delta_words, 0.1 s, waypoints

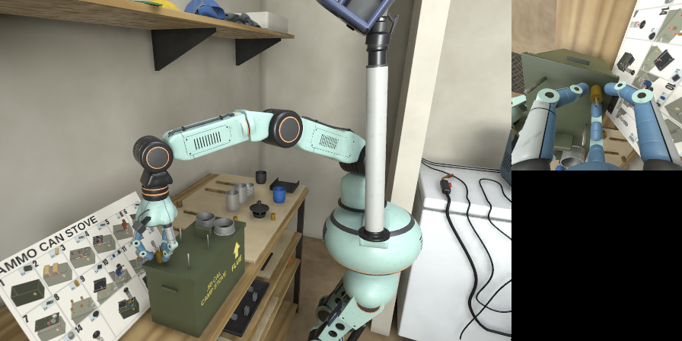R -237 457 674, -3 100 -4, -80 0 60, 28, tips 0 -22 146, 19 11 146, -19 11 147. Base. Camera 659, 0 34 94, 100 0 0

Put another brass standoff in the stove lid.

R up 26 open 1t500500500i500500500m500500500 B500500500
